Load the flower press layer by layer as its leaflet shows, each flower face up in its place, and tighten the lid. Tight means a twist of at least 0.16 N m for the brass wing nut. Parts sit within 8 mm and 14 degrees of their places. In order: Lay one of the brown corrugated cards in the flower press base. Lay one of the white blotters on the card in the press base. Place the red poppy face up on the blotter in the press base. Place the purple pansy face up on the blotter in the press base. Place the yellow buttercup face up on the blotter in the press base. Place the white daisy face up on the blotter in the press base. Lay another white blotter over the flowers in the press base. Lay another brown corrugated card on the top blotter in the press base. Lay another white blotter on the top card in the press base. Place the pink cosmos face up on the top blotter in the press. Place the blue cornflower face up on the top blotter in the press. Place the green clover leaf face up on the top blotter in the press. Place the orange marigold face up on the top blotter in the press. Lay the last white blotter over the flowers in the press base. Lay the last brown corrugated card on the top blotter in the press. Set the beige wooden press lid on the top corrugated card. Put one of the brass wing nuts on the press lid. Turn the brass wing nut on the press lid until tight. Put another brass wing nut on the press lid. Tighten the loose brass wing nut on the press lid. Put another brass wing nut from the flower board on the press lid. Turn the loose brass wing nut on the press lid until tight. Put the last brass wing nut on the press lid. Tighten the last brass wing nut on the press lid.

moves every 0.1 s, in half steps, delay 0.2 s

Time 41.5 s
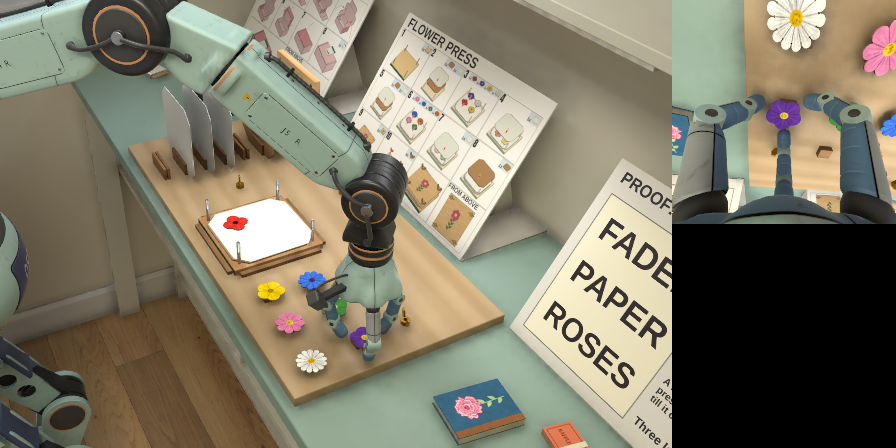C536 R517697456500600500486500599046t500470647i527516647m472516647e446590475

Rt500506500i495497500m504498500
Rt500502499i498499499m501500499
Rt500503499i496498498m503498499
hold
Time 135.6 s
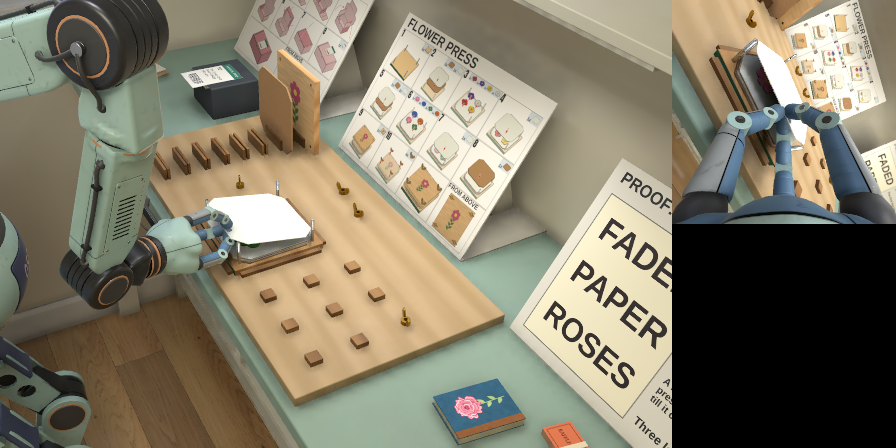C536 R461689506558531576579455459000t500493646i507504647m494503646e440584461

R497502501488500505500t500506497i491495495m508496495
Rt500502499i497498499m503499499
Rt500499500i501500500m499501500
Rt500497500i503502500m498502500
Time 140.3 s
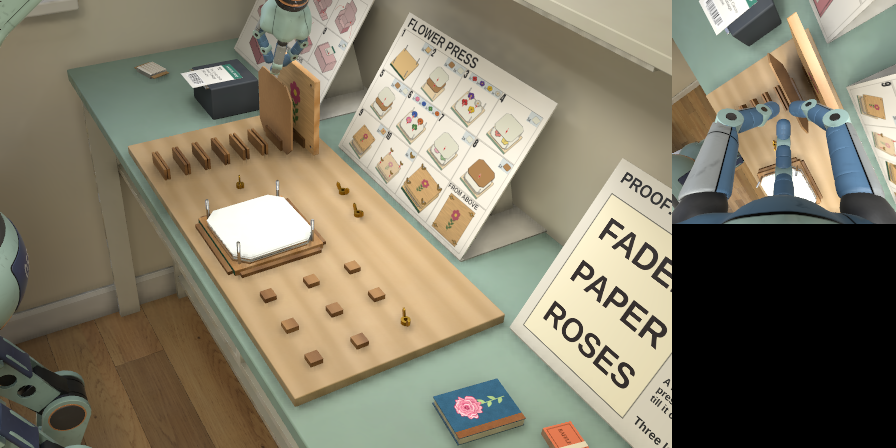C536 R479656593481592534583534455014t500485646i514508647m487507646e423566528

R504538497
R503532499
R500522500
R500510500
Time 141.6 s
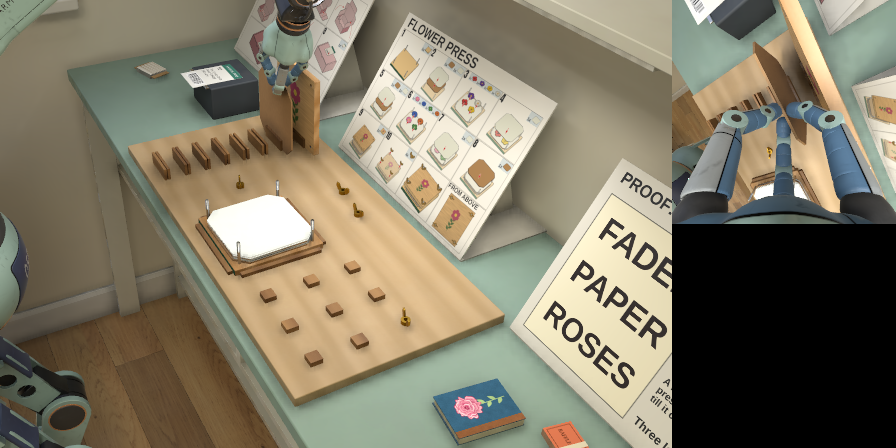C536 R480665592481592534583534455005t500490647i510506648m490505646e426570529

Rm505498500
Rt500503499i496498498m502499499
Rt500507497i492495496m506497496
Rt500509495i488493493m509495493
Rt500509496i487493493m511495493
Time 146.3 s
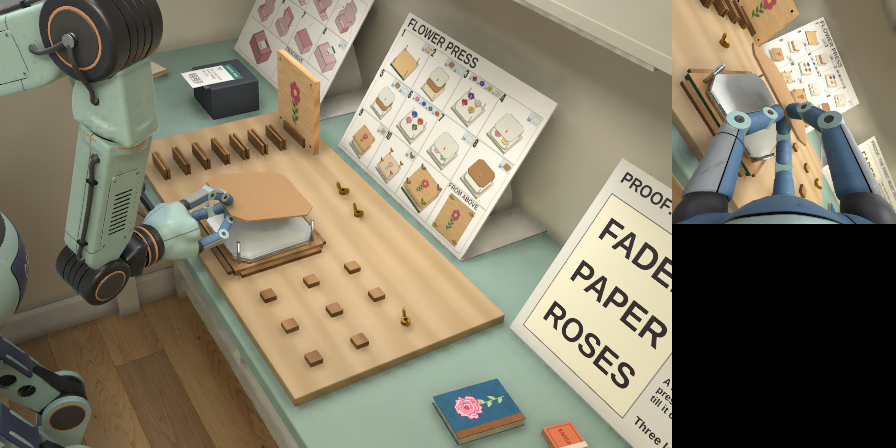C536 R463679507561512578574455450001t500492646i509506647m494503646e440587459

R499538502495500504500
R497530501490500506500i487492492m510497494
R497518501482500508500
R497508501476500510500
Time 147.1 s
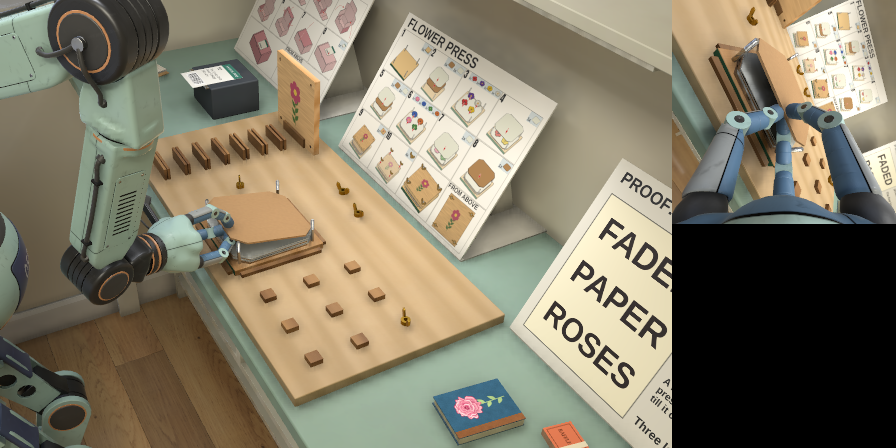C536 R462689507558533575579454459001t500492646i509506646m494503646e439582463

R500500500t500502499i497498499m503499499
Rt500499500i501501500m499501500
R500500500499500502500t500497500i503502500m498502500
Rt500495500i504502500m496503500
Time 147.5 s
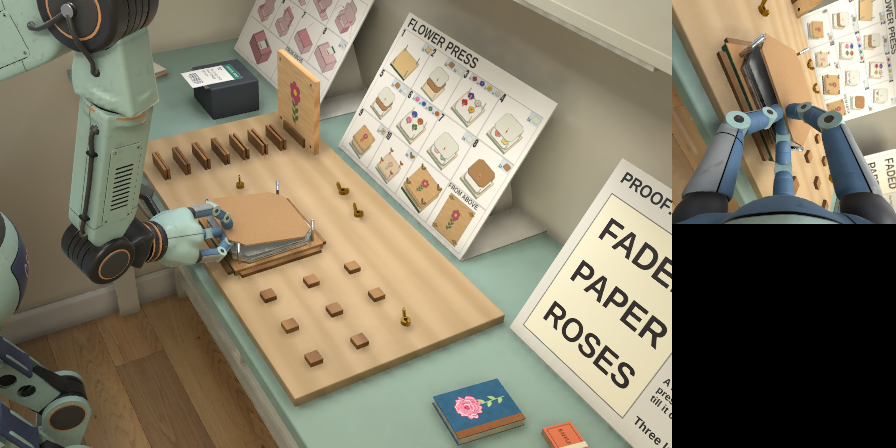C536 R461689507557540572580454462002t500491646i509506647m493503646e438579465

hold
hold
Ri500500499m499501500
Ri499500500
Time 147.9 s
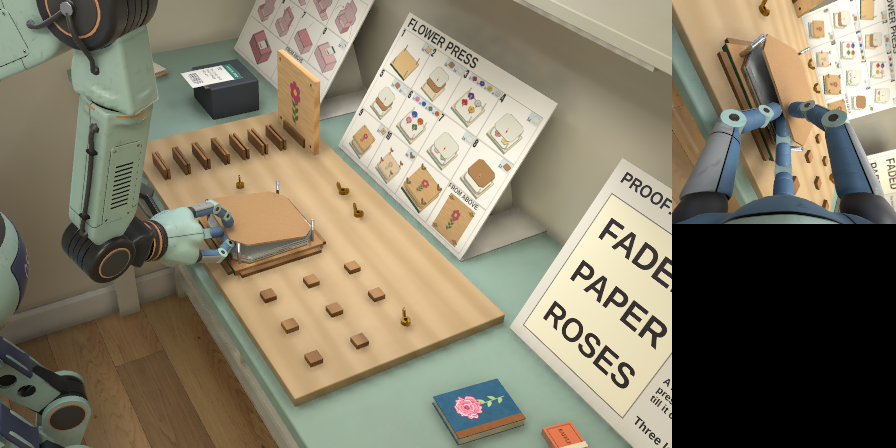C536 R461689507556541572581454462011t500487646i513508647m489505646e438578466

Rm499501500
hold
hold
R495500497
R489500494
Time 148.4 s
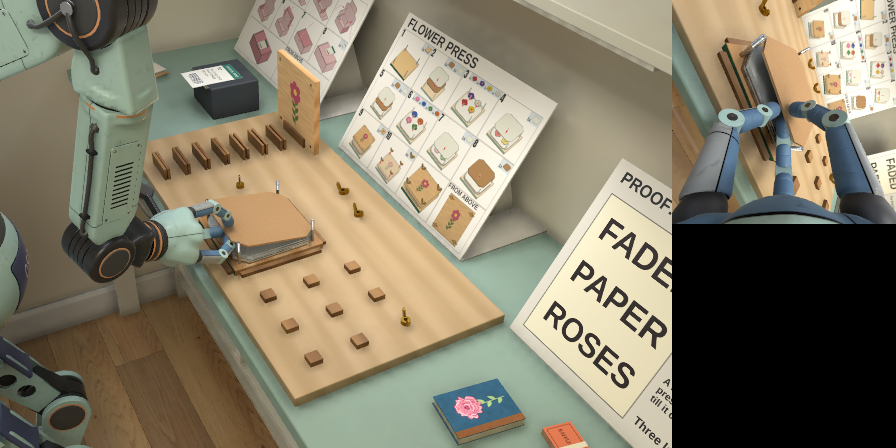C536 R461689507556541572581454462012t500486646i512508647m488506647e438578466

R484498492501500498500
R481492490502500496500t500495500i505502500m495503500
R484476492504498493500t500488500i510505500m490506500
R496460500508498489500m491506500
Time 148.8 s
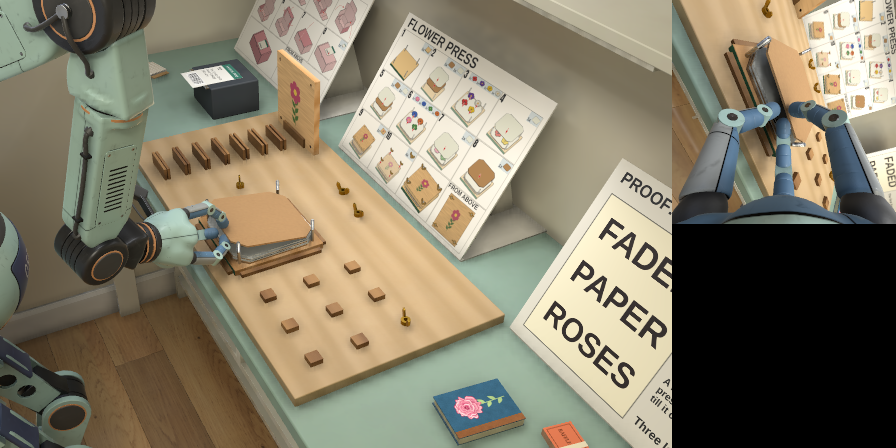C536 R458689505557540572580454462013t500485646i513508647m487507647e437578462

R518452521514492487500
R540452544516484491500
R560462566518474496500
R572470582520470501500m499501500
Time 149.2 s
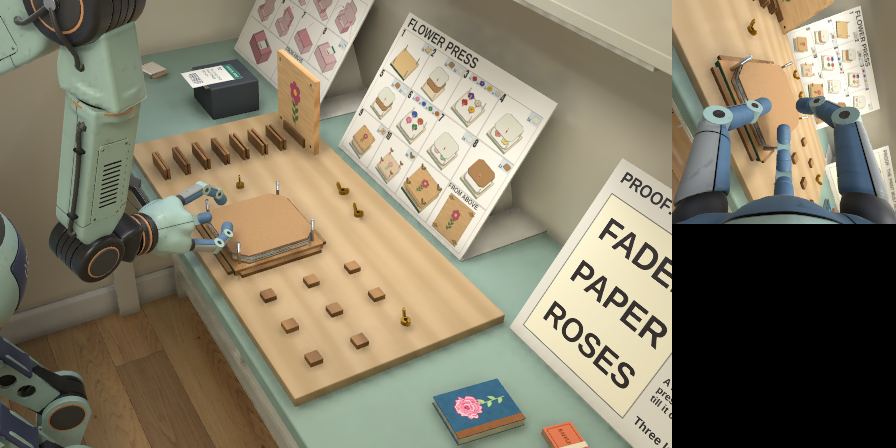C536 R461679510555529579579451463034t500475646i522513647m478512647e436575465

R575478590520468506500
R574482594518466509500
R572488595516468513500
R572492599514468516500
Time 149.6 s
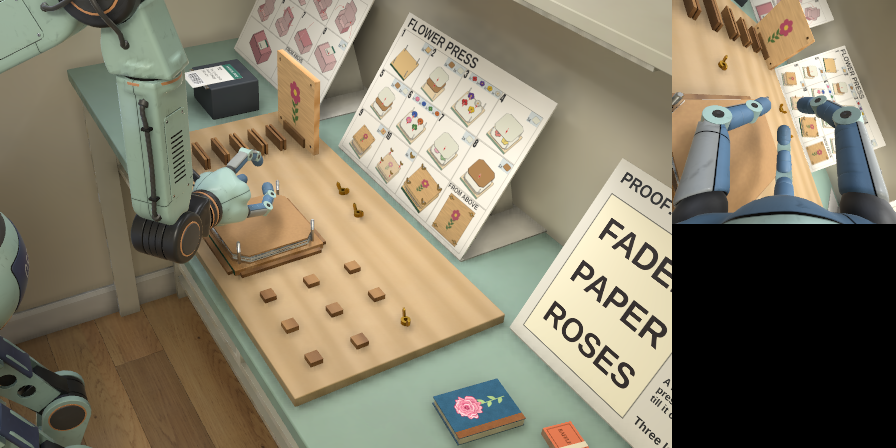C536 R477673529533519593588458477035t500474646i522513647m477513647e440577479

R568498602510468519500
R565504603508468520500
R562510605504470522500
R558516604500470525500
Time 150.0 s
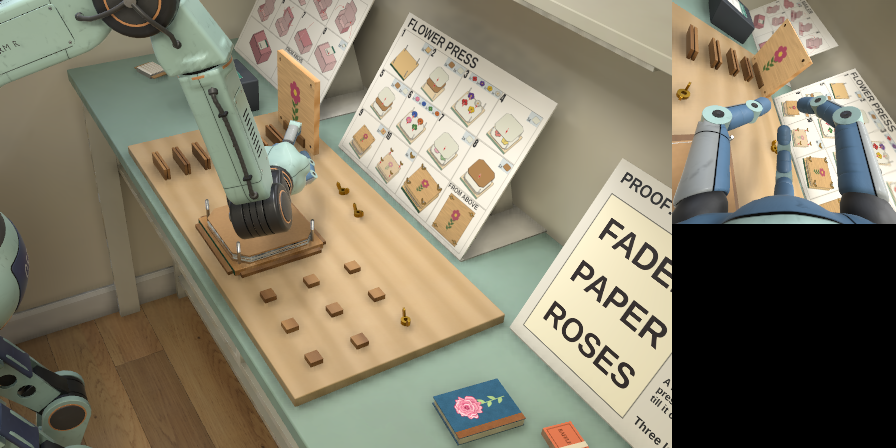C536 R491672551506514599596472498035t500474646i522513647m477513647e446587492

R550524602496472525500
R542530595492476523500
R528526571492484516500
R514518542495492509500
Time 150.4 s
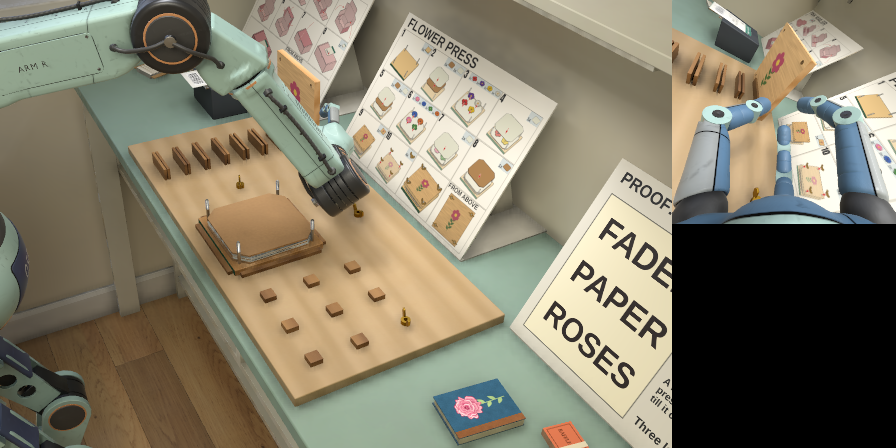C536 R501677573481516597597490521035t500474646i522513647m477513647e451607504

R508508518
hold
hold
hold
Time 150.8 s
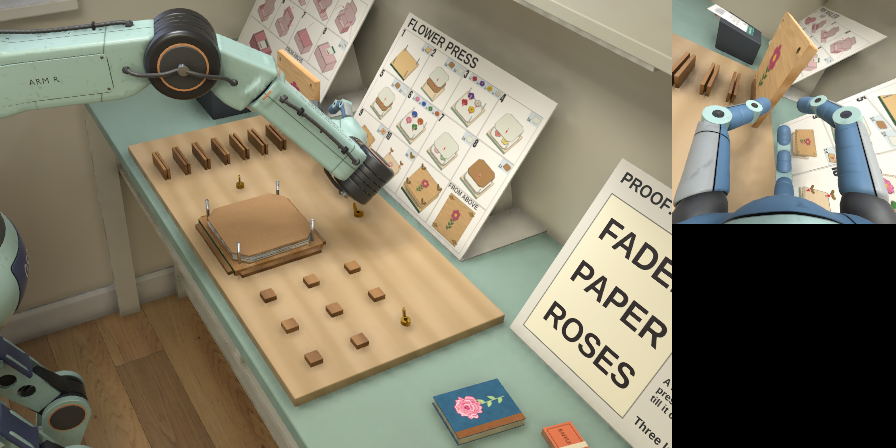C536 R503679578477517596597495525035t500474646i522513647m477513647e451614507

hold
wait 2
R499504506503496504500
R498508512506492506500
R495514522510488507500
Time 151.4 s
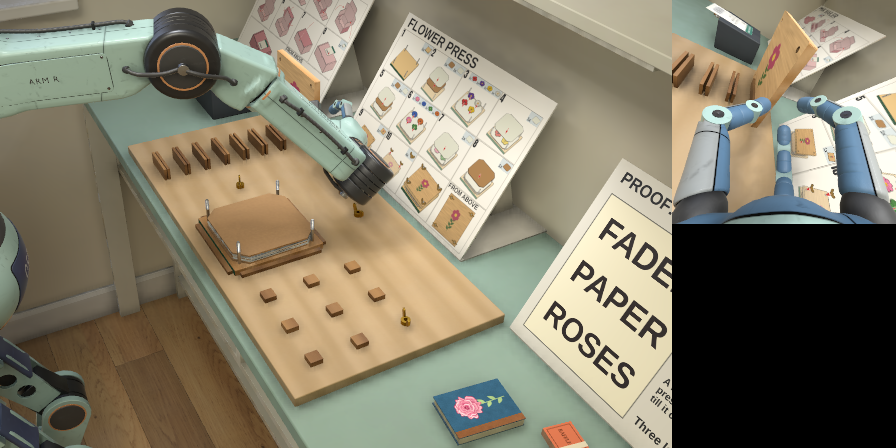C536 R503679578477517596597495524035t500474646i522513647m477513647e452615508

R489514533512486511500
R482512542510488507500
R475506546507494504500
R473502547504498502500
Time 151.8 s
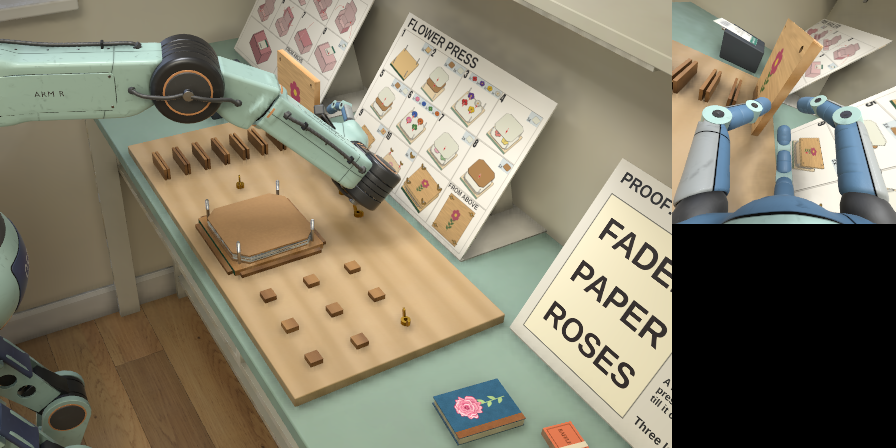C536 R501682584467508594594499533035t500474646i522513647m477513647e451629511

R473502547
R478500541
R482500534
R488500523
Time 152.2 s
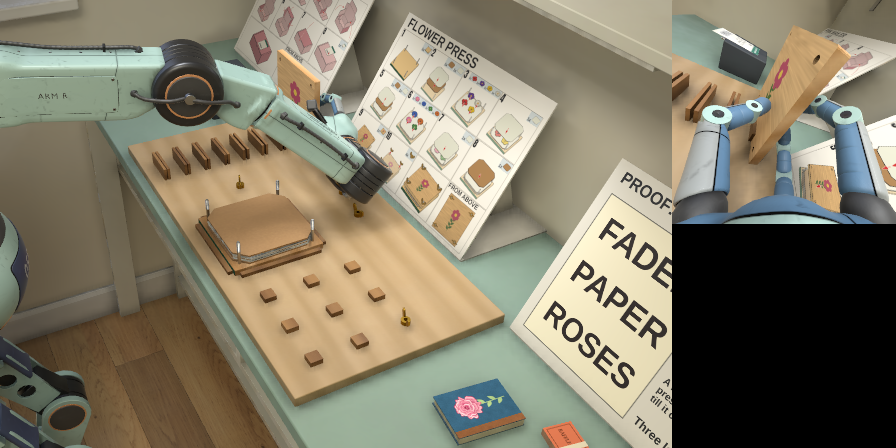C536 R496682594465506594594500535035t500474646i522513647m477513647e450627517

R493500512
hold
hold
Rt500504500i495497500m504498500
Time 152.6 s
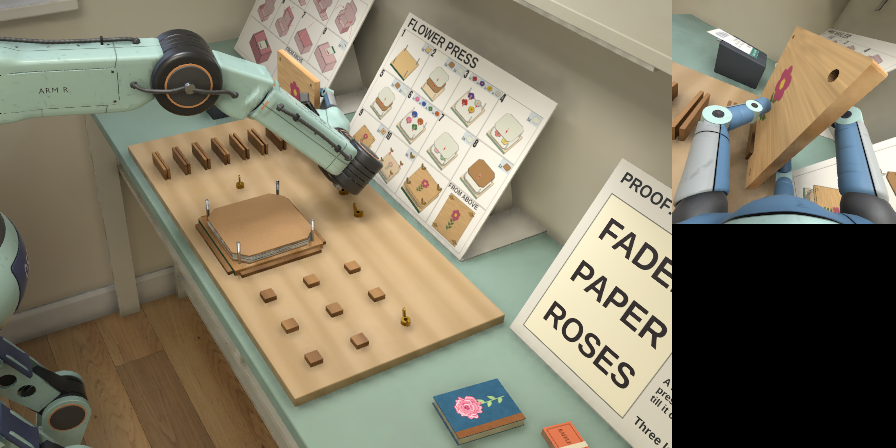C536 R493682599465506594594499535035t500474646i522513647m477513647e449626519

hold
Rt500504500m504498500
Rt500504500i495497500m504497500
Rt500504500i495497500m504497500
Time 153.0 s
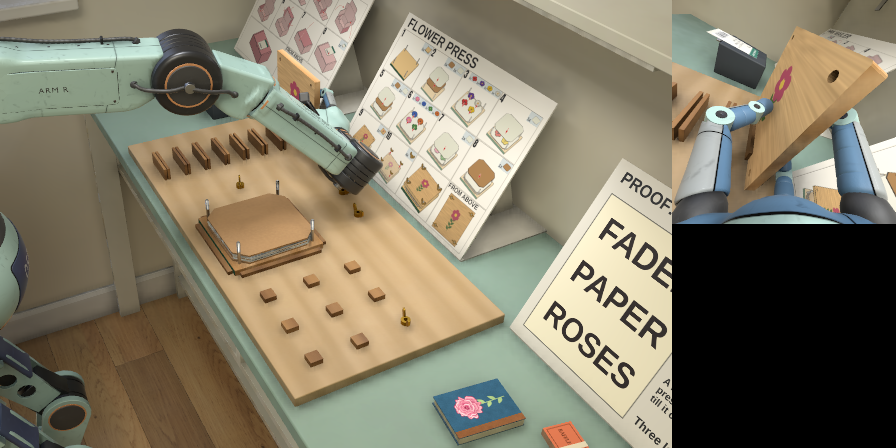C536 R494682598465506594594499535027t500478646i518511647m481511647e449626519

Rt500502500i495497500m504497500
Rt500499500i495497500m505498500
Ri495497500m505498500
Ri495497499m505498500
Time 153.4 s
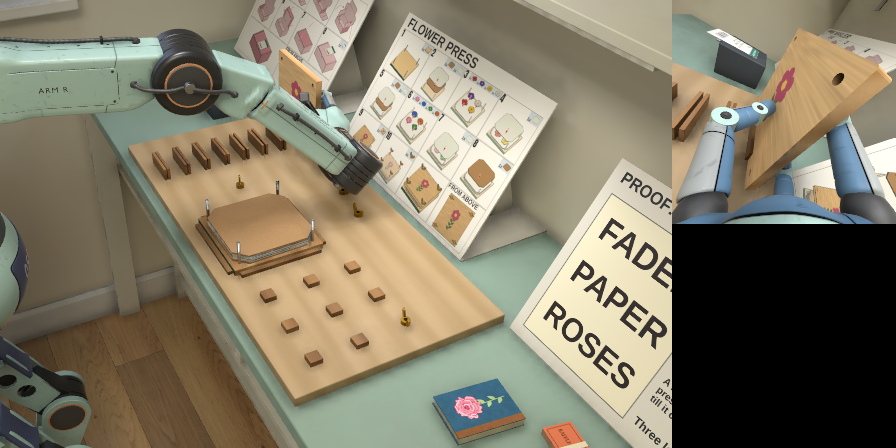C536 R494682598465506594594499535019t500480647i513508647m485508647e449626519

Ri494497499m505497500
Ri495497500m505497500
Ri495497500m505497500
Rm505497500
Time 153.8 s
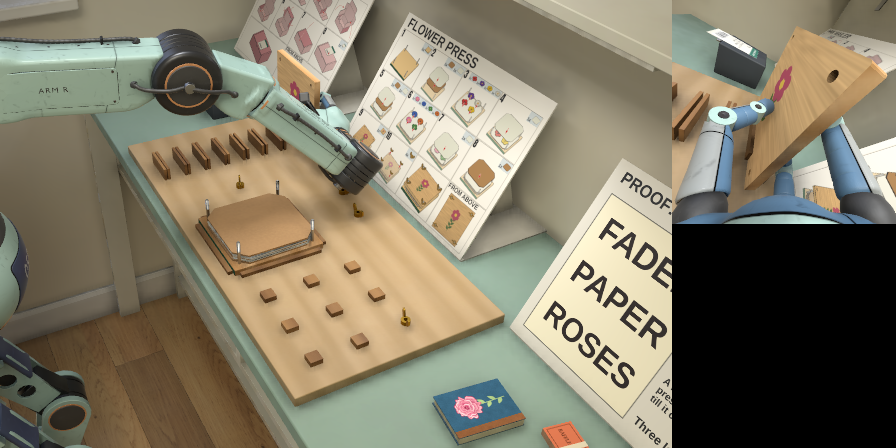C536 R494682598465506594594499535012t500478647i507505647m491506647e449626519

Rt500502499i498498498m502498498
Rt500511496i487492491m512492492
Rt500520491i477486481m522487482
Rt500525487i471483474m528484475
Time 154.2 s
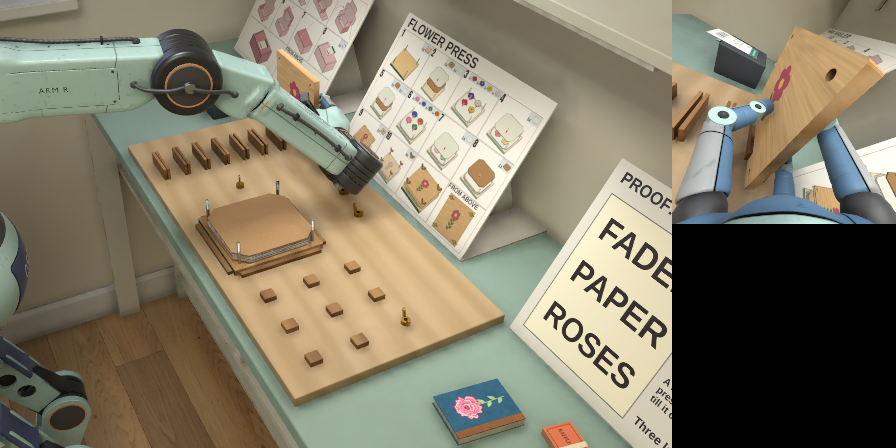C536 R494682598465506594594499535008t500479647i506504647m493504647e449626519

hold
hold
R500492500t500523487i472483475
R500480500
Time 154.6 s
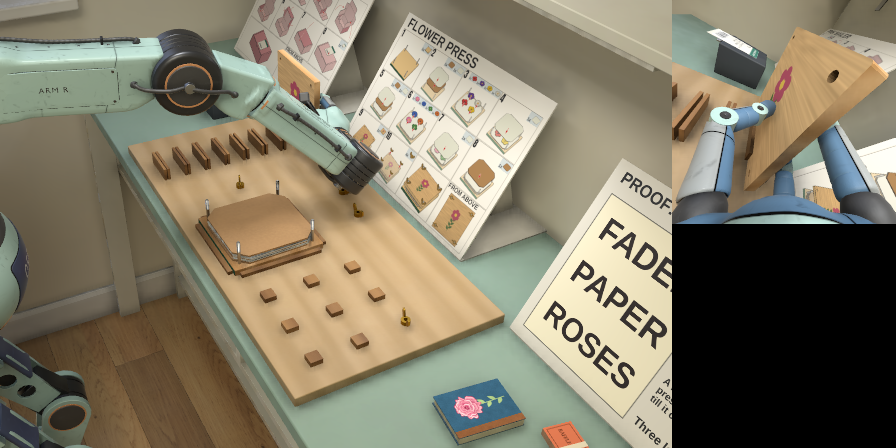C536 R494682598465506594594499535005t500481646i504503646m494504645e449626519

R500464500
R499454497499500502500
R497450485495498509500m527484477
R496456469489498517500
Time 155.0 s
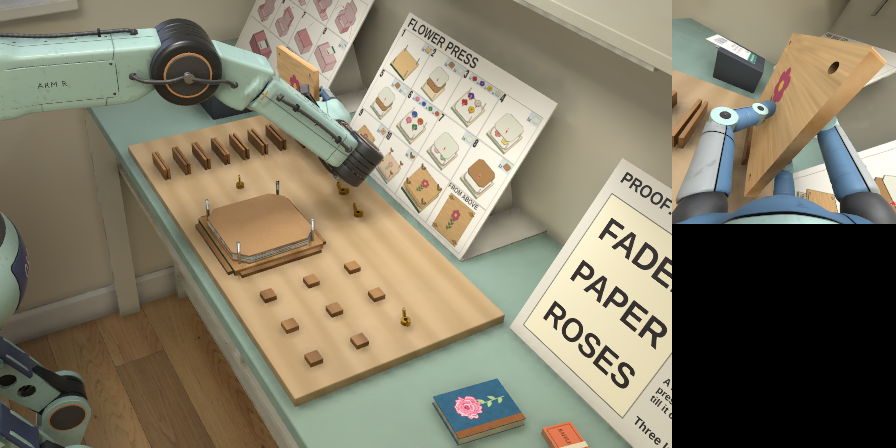C536 R493675598465506594594500535004t500481646i504503646m495504645e449619519

R493466444482496529500
R491476427478496538500
R491486416475496543500
R489492410475498543500
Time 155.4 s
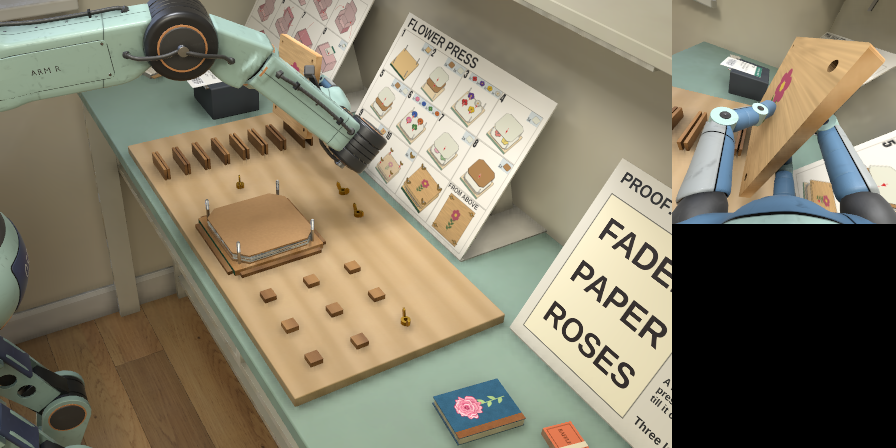C536 R492668587462510592591523535004t500481646i504503646m495503645e449608513

R488498408475500543500
R487502405476500544500
R487508405477500542500
R487510405477502542500
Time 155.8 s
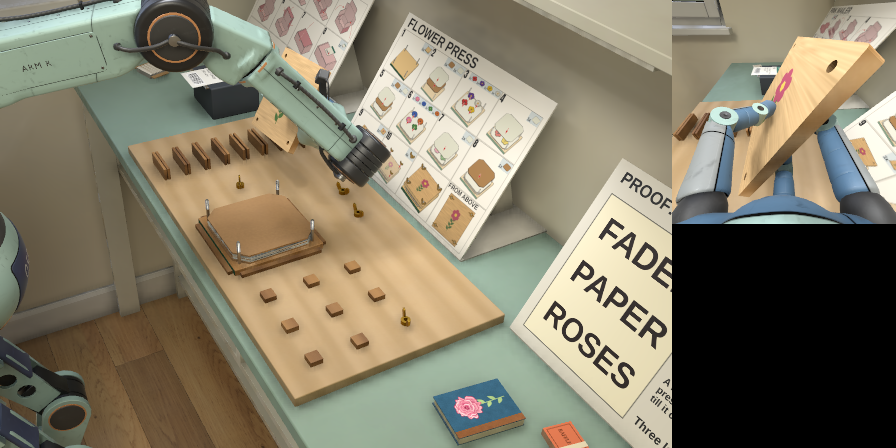C536 R489667567458514590578557527004t500481646i504503646m495503645e450602504

R486512407477502542500
R486516407477502542500
R485520406480502542500
R484522407480504542500
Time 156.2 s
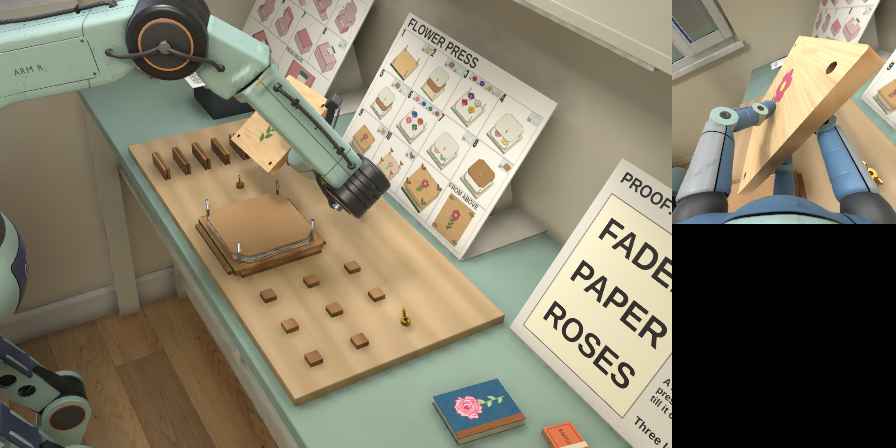C536 R486670547455516588556582514004t500481646i504503646m495503645e451601493

R483524409480502542500
R482524411481502540500
R483526414481502540500
R483526421480500537500
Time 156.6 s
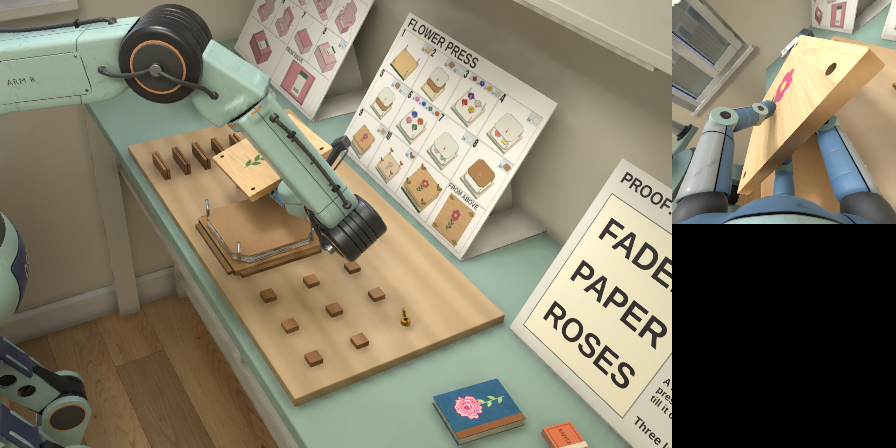C536 R482675527453515587529596499004t500481646i504503646m495503645e451605482

R485520442486500526500
R489512465492500516500
R496504486496500507500
R499500497
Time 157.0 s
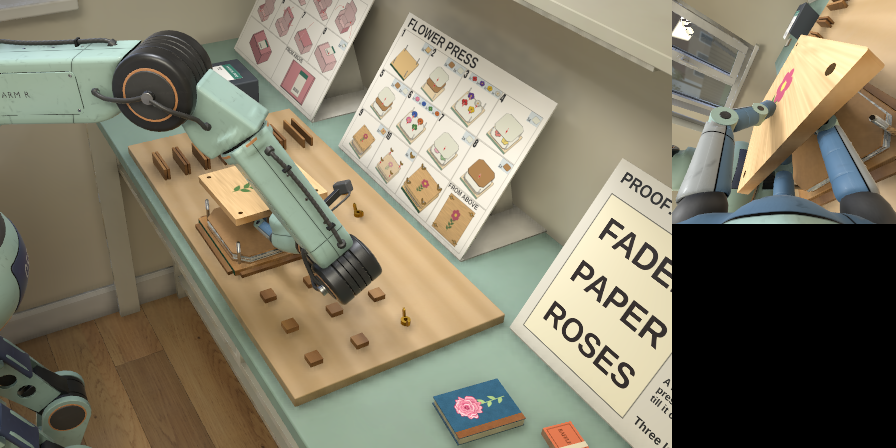C536 R479680513451514586508599488004t500481646i504503646m495503645e451609475

hold
R500500500
hold
hold
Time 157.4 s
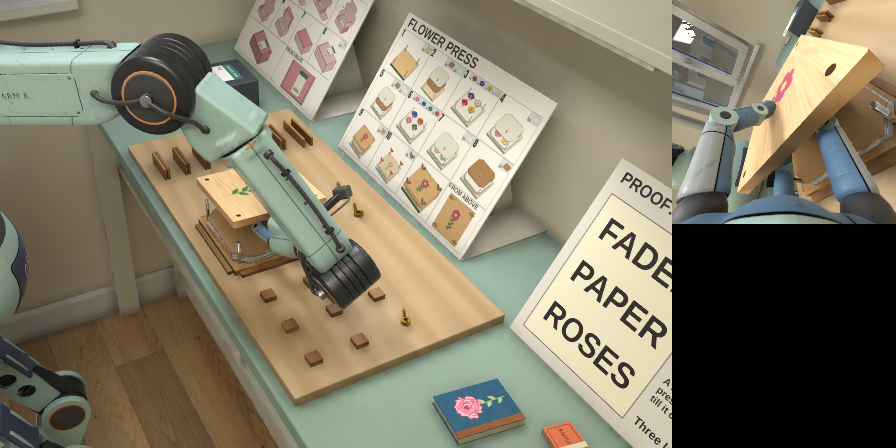C536 R479680513451514586507599488004t500481646i504503646m495503645e451609474

hold
R499504502498500499500
R497508501497498496500
R497514501497498494500
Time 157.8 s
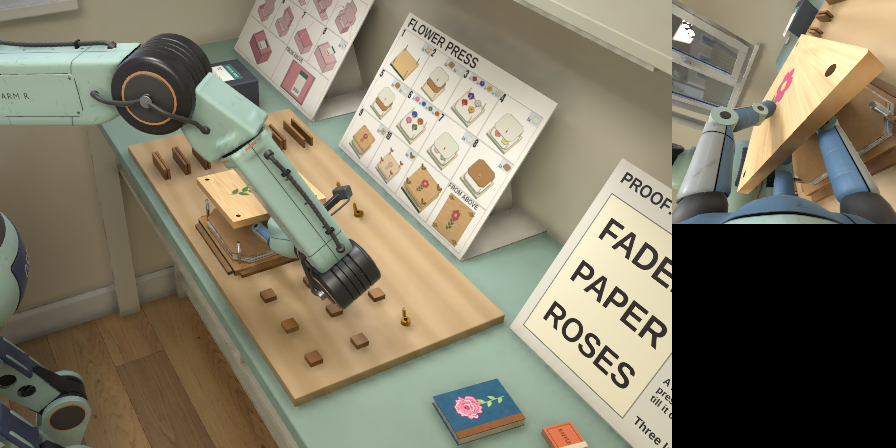C536 R479680513451515586507599487004t500481646i504503646m495503645e451609474

R496520503495500493500
R496520503
R498516499499500497500
R500514500
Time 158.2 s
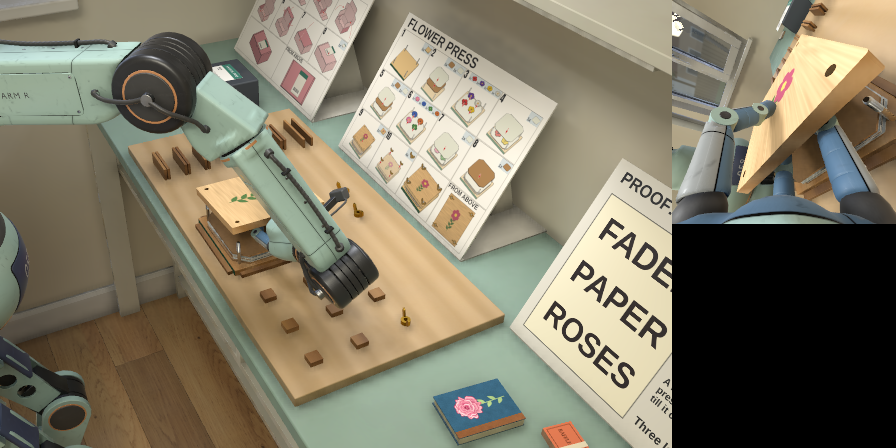C536 R478684513451519585512598484004t500481646i504503646m495503645e451609475

R500510500
R500506500
R501504498
hold
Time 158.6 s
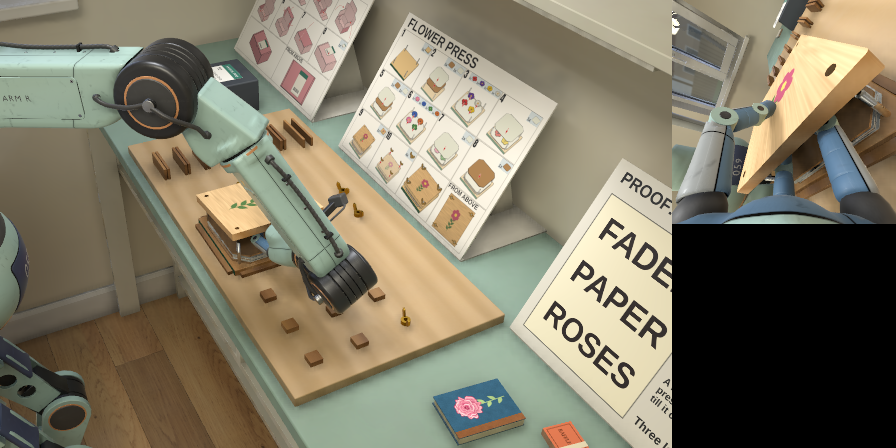C536 R478687513451520585512598484004t500481646i504503646m495503645e451611475

R500500500
hold
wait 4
R500500500496500498500t500519490i476485480m523486482
R500502500493500496500t500517492i479487484m520488485
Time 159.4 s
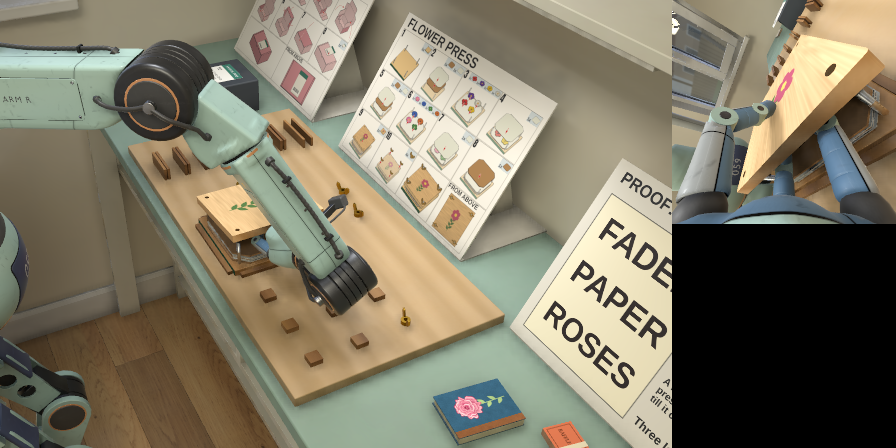C536 R478687513451520585512598484004t500481646i504503646m495503645e452611475

R498504499488500493500t500515493i481488486m518489487
R498508499484500492500t500511495i486491490m514492491
R500508500482500491500t500504498i495497497m505497497
R500506500484500492500t500499500i501500500m499500500
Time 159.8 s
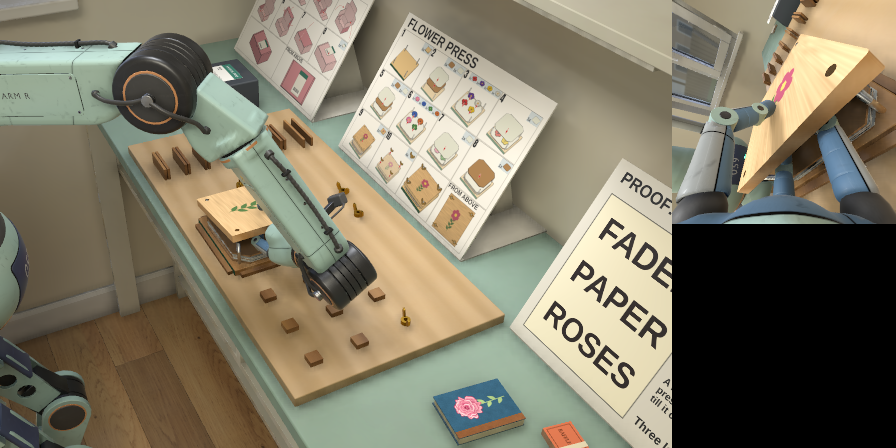C536 R478688513452528583516596477005t500481646i504504646m494503646e451606476

R500502500488500493500t500497500i502501500m498501500
R499502502493500496500t500497500i503501499m497501499
Ri502500499
R501498498t500501500
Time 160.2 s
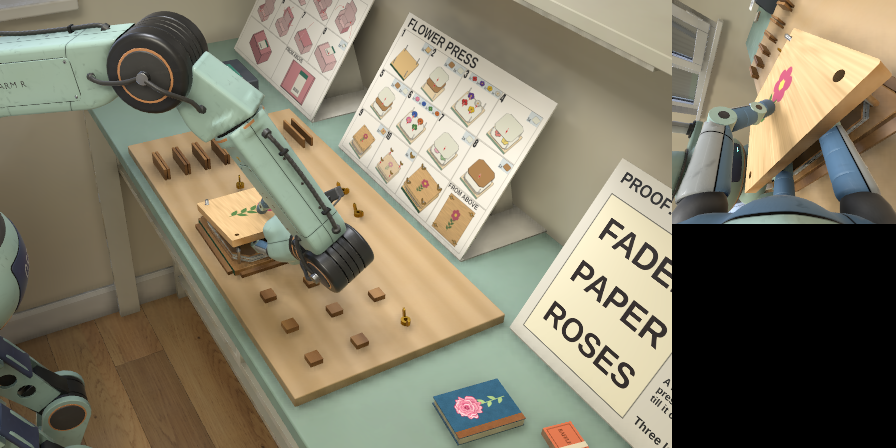C536 R478690513454538580521592468011t500479646i507506647m492506647e450602477

R503498495t500505500
R506498489t500506500i501498500m499499500
R509498482
R513498475t500503499
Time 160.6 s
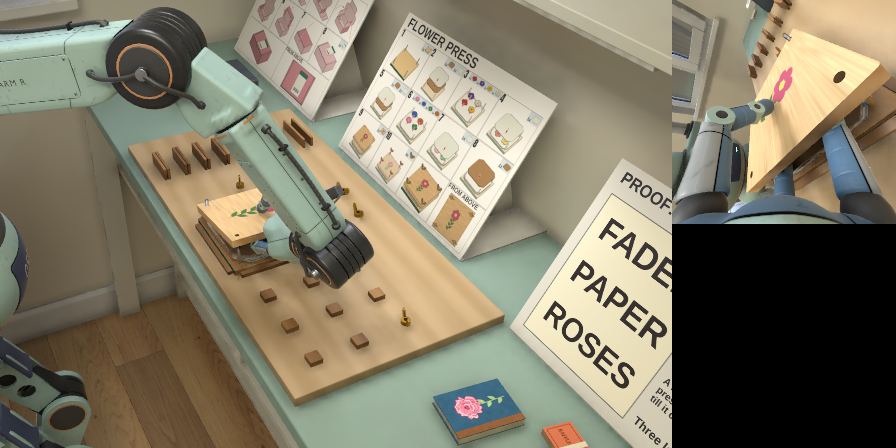C536 R478689513454539580521592467012t500480646i508507646m490507646e450602476

R514500474t500503499i500497499m501498499
R517500473t500504498i499497499m501497499
R517500473
R514498474t500505498i499496498
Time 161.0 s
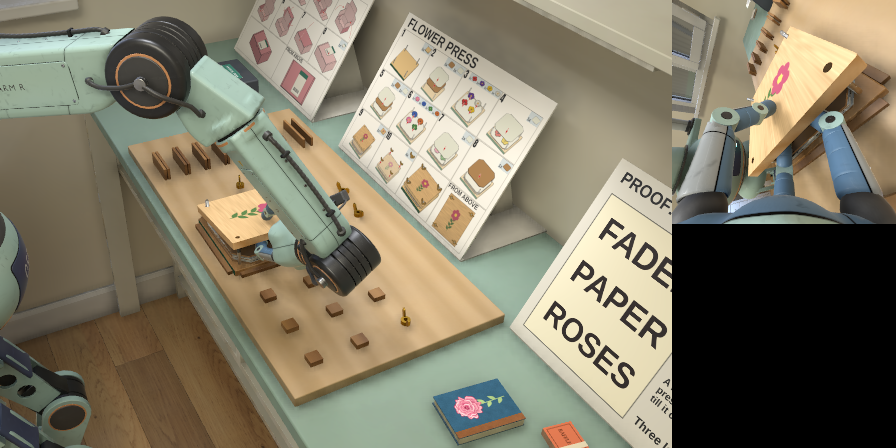C536 R481689507454539580522592467012t500481647i509507647m490507646e450605473

R514498474
R513500475i498496498m502496499
R511504479t500505498i498495499
R508506484t500506498
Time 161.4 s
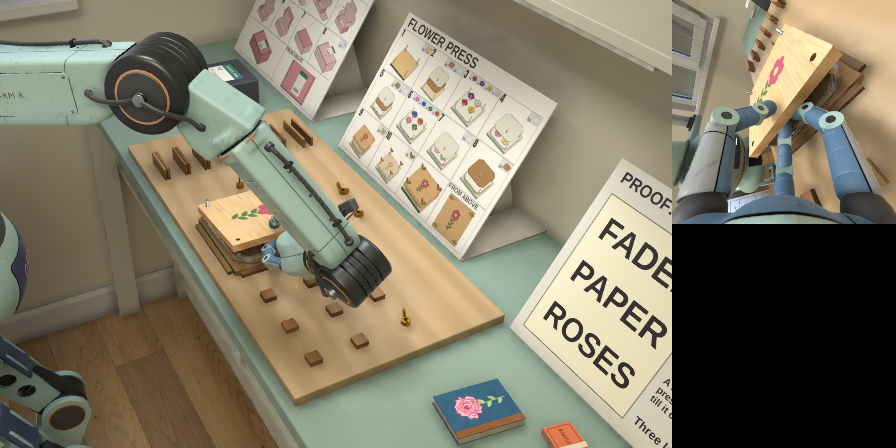C536 R484689502454539580521592467012t500482646i509507646m490507646e450609470

R507506488i498495499m502496499
R506506492t500504498
R504504493
R503502495t500498501i507505500m494505501
